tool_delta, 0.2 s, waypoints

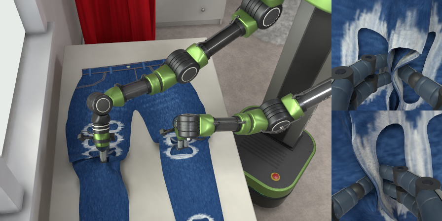R -208 1179 688, -3 100 0, -10 0 100, 2, tips 0 -21 143, 12 -2 145, -12 -1 144. L 84 1179 736, 0 100 -1, -20 1 98, 4, tips 0 20 144, 12 -3 146, -12 1 144. Camera 1197, 2 79 61, 100 -2 0

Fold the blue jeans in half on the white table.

R499498502500499500498t500526488i500479487m500482489 L500500502500500500496t500472486i500524486m500518489
